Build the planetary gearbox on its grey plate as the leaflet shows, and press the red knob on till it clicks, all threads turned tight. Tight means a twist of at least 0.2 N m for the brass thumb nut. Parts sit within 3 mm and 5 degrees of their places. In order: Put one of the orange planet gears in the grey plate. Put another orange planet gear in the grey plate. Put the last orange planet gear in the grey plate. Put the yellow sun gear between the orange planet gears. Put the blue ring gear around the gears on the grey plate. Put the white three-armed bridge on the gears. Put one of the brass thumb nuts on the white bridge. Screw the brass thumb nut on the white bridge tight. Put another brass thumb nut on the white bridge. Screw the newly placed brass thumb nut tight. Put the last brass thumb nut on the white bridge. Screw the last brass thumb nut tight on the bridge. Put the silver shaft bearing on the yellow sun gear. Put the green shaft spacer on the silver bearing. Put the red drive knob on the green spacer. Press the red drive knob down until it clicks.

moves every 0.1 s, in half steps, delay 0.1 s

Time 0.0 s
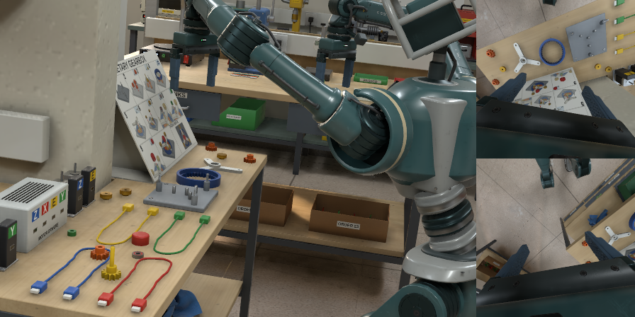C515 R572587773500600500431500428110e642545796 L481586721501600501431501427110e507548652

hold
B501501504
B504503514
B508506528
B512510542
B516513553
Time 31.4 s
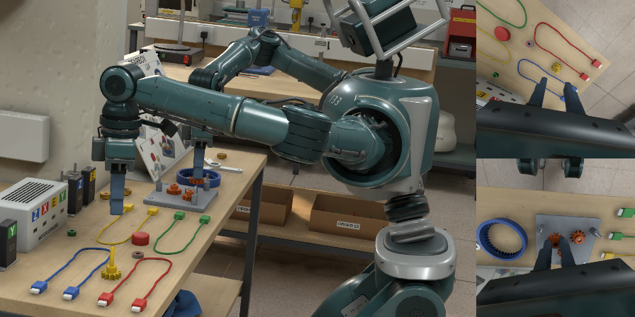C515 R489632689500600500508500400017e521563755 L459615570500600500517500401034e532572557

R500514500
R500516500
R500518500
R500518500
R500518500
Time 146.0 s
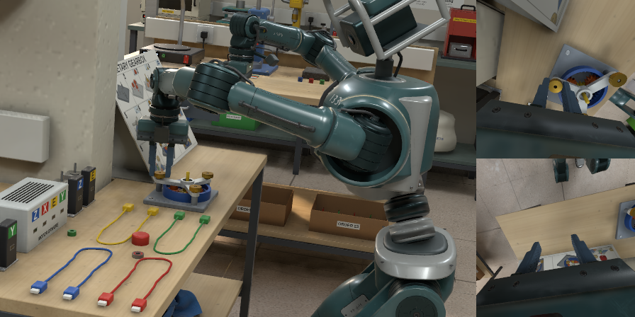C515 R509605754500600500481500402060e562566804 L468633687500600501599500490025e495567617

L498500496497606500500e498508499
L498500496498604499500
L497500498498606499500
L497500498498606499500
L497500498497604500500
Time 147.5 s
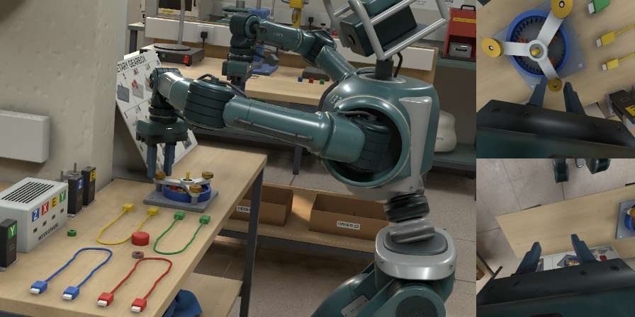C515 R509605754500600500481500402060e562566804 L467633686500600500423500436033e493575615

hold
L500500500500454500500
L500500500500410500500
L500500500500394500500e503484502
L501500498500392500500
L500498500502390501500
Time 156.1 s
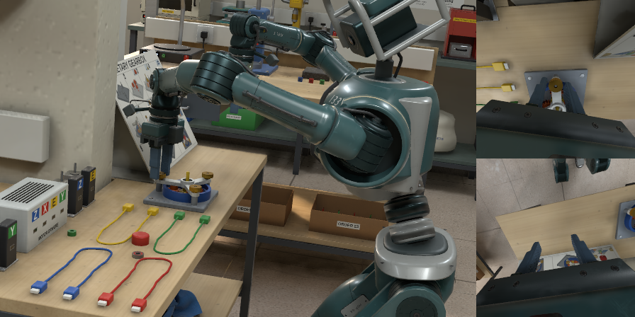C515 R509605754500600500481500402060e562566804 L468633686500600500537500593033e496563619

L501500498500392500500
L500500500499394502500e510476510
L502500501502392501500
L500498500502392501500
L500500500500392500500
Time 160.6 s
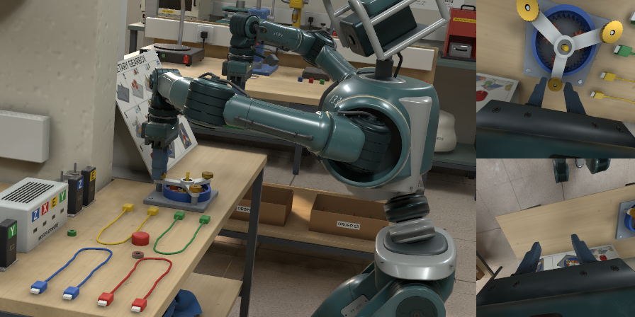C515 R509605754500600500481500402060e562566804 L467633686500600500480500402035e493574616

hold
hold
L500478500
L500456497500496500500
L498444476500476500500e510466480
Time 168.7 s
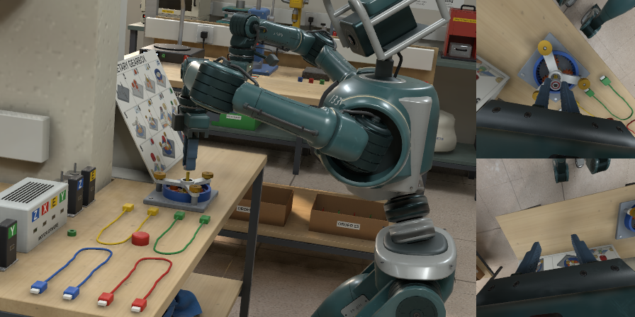C515 R509605754500600500481500402060e562566804 L484626683500600500531500405020e496566609

L500524500
L500528500
L500536500
L500540500
L500534500
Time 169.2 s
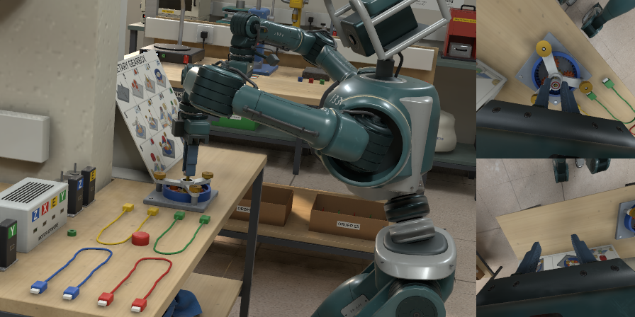C515 R509604754499600500481500402060e562566804 L484630683499600501531501405020e496567609

L500526500
hold
hold
L500514500
L500510500
L500506500
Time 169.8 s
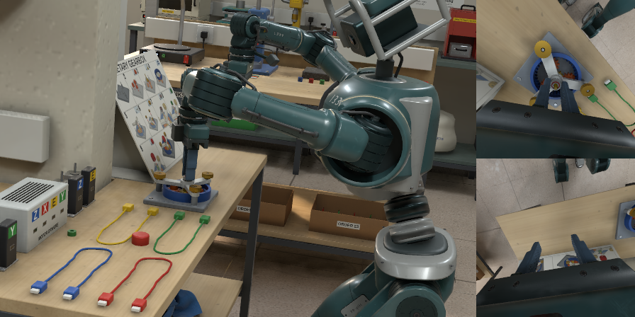C515 R509605754500600500481500402060e562566804 L484632683500600500531501405020e496568609

L500502500498500499510
L500500500
hold
hold
L500498500
L499492502
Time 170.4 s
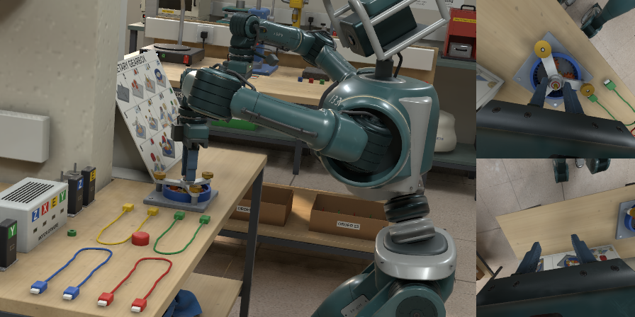C515 R509605754500600500481500402060e562566804 L484632683500600500531500405030e495568609

L497486500
L498488499
L500494500
L500498500
L500500500500500500482
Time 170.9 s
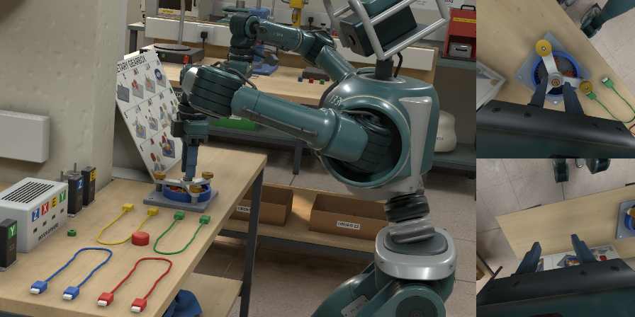C515 R509605754500600500481500402060e562566804 L484629683500600500531500405030e496567609

hold
L500500500
hold
L500502500
L500510500
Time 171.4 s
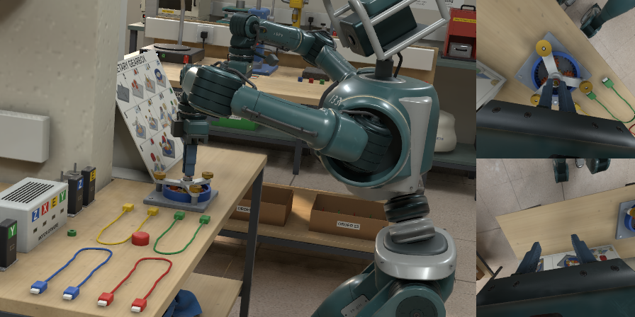C515 R509605754500600500481500402060e562566804 L484629683500600500531500405012e496567609

L500522500
L500526500
L501532498
L501544498
L501546498e496514502
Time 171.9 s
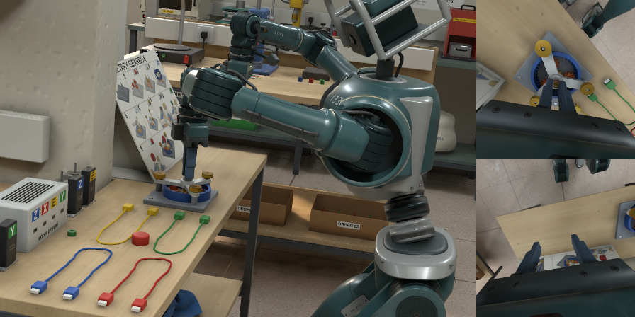C515 R510604754499600500481500402060e562566804 L484632683499600500531500405012e495569609

L501538498
hold
hold
hold
L500520500500502500514
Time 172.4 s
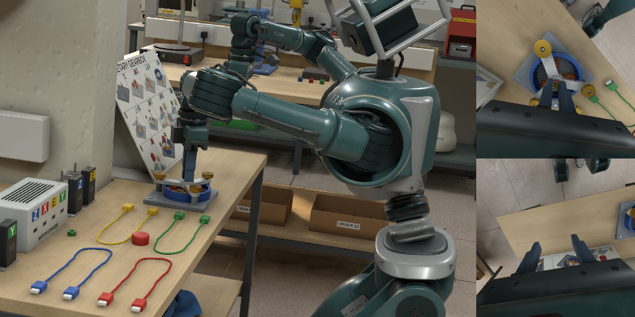C515 R510605754499600500481500402060e562566804 L484633683500600500531500405012e495569609

L500504500
L501500498
hold
L500500497500500500500
hold
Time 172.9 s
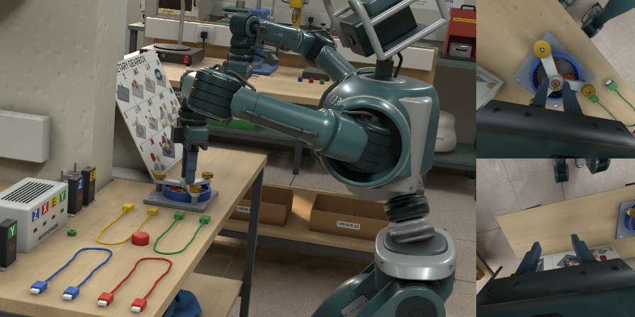C515 R509604754500600500481500402060e562566804 L484633683500600500530500405026e495569609

hold
hold
L500480500
L498458496
L484446478500506500500
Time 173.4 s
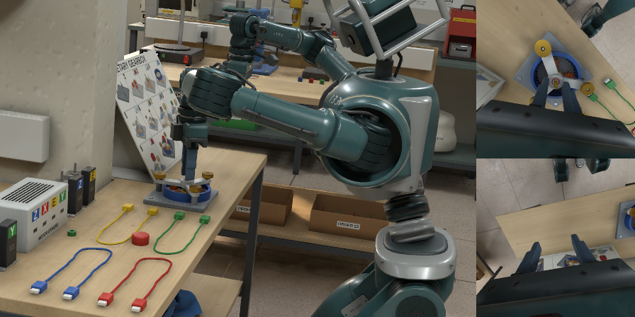C515 R509605754500600500481500402060e562566804 L484628683500600500530500405026e496567609

L466448456500512500513
L450470434500516500500
L441492422500518500500
L439504415498518499500e516510447
L439504415498518499500
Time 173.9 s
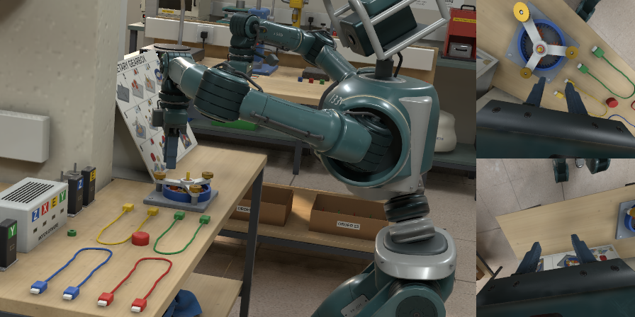C515 R509605754500600500481500402060e562566804 L472621668500600501518501402039e499567598

L438502417499518502500
L438506417499518502500
L438504417500518500500
L438504417498518499500
L438504417497518500500
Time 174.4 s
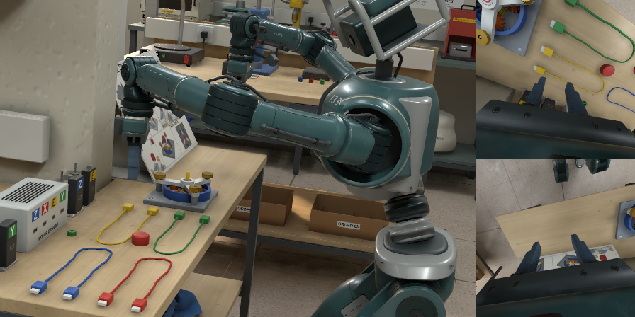C515 R509605754500600500481500402060e562566804 L455622645500600501501501400039e503571587

L438504417499518502500
L438502417500518500500
L439506415500518500500
L443520423499514502500e494508505
L450536434499510502500
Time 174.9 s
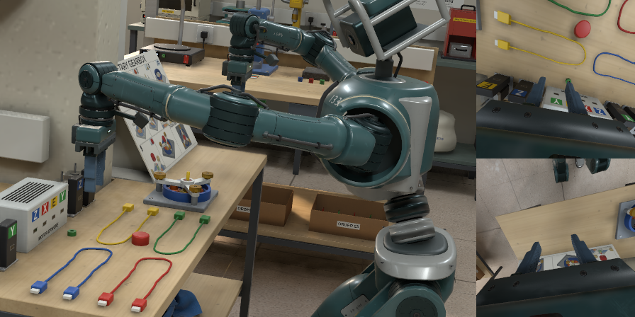C515 R509605754500600500481500402060e562566804 L439624622500600501485501401039e504574584

L469548458
L486550482
L497536498499502502500
L500520500
L500510500500500500500
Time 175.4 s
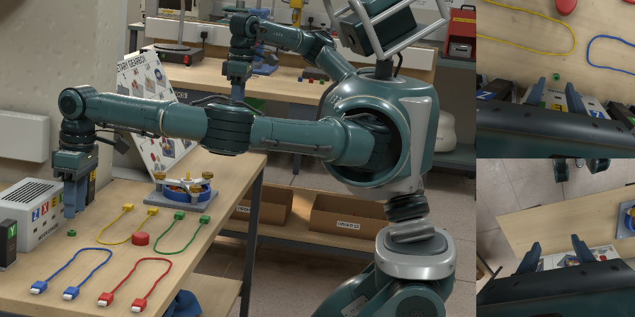C515 R509605754500600500481500402060e562566804 L433635615500600500481500402039e502579585

hold
hold
hold
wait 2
L497512500500500500492
L496526499
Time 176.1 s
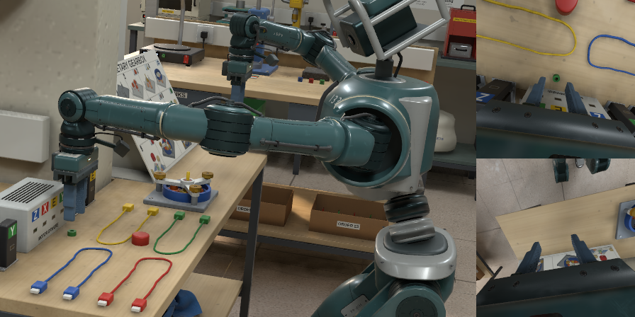C515 R509605754500600500481500402060e562566804 L433635614500600500481500402039e502579585

L497536498
L498534499
L498524499
L500516500
L500508500
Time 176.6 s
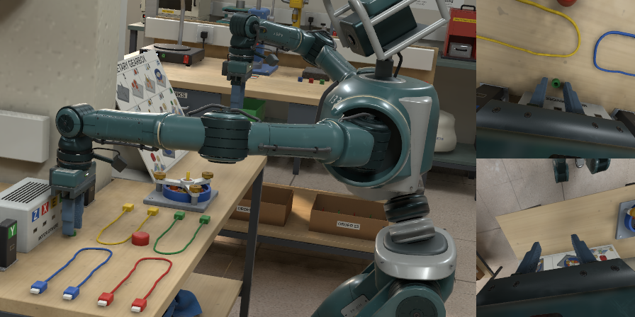C515 R509605754500600500481500402060e562566804 L432643614500600500481500402031e502583585

L500504500
hold
L500500500500500500469
hold
hold
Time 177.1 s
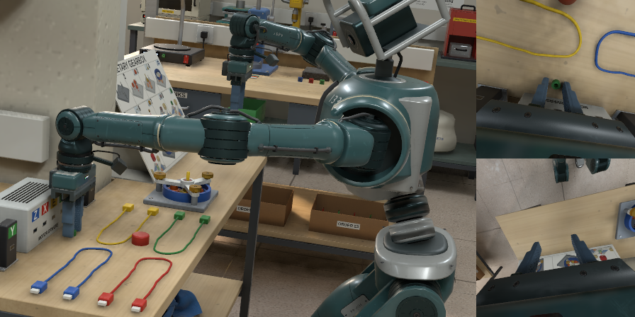C515 R509605754500600500481500402060e562566804 L432644614500600500481500402024e502583585

hold
hold
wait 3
L500480500
L500456500
L500428500
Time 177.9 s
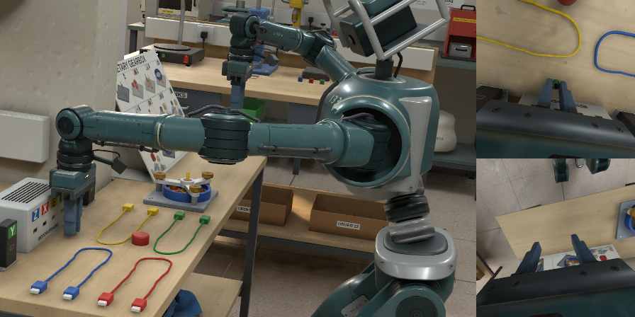C515 R509605754500600500481500402060e562566804 L432642614500600500481500402015e502582585

L503410502
L513408520
L528420539
L545450560e511468496
L557482574
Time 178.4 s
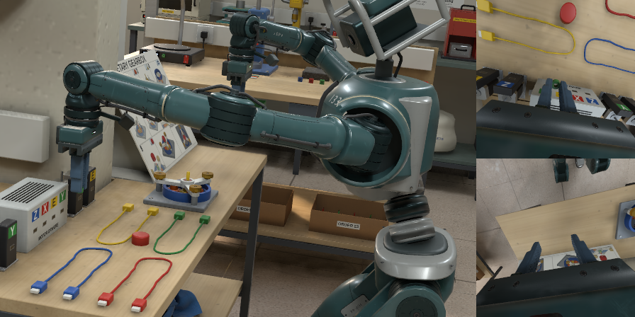C515 R509605754500600500481500402060e562566804 L435621618500600500481500402015e503574586

L561496582
L562500583
L562500583
L562500583
L562500583
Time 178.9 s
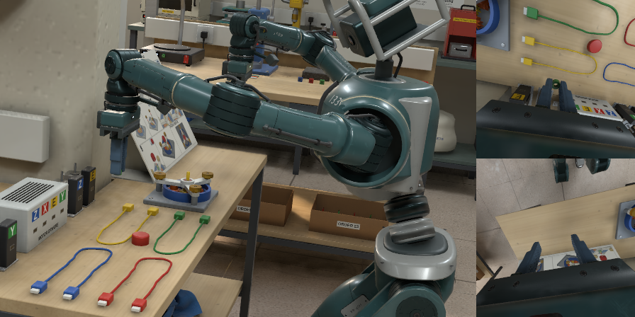C515 R509605754500600500481500402060e562566804 L451618640500600500481499402015e504570586

L561500585e491484528
L561500582
L561500582
L562500583
L561502582
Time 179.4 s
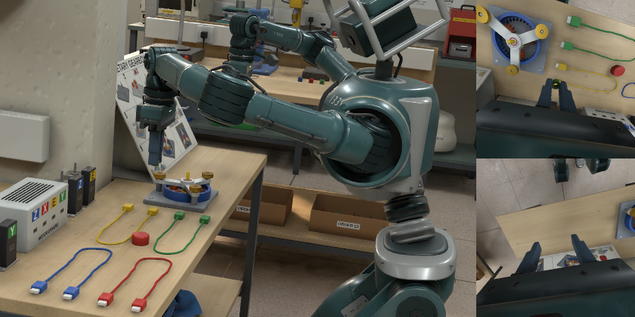C515 R509605754500600500481500402060e562566804 L468618662500600499481499402015e500567595

L559504581e487486553
L554508574502500501500e490486553
L540522553
L524534528
L508530509
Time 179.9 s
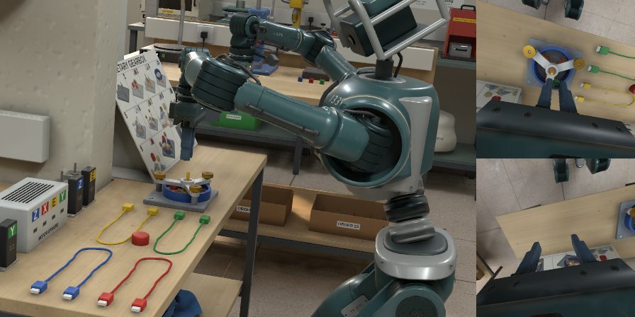C515 R509605754500600500481500402060e562566804 L483621682499600499481499402015e497564608

L500520503
hold
hold
hold
hold
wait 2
